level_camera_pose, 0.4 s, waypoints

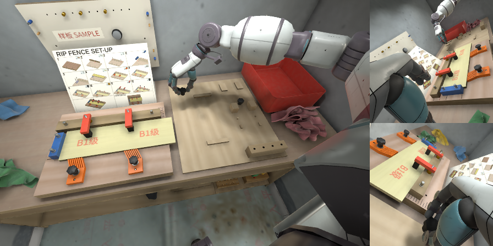R -8 511 571, 0 100 0, -98 0 -18, 24, tips 22 36 153, 34 80 154, 9 81 154. L -710 412 186, 26 94 23, -71 34 -62, 119, tips 21 14 152, 30 -130 154, 6 -130 154. Base. Head -27 54. Camera 654, 0 81 59, 100 0 0
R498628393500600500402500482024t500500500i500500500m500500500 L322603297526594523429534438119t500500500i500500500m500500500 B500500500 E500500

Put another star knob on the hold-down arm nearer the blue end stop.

R460623381500600500406500466009t501511497i499494498m500494498 L322603297526594523429535438119
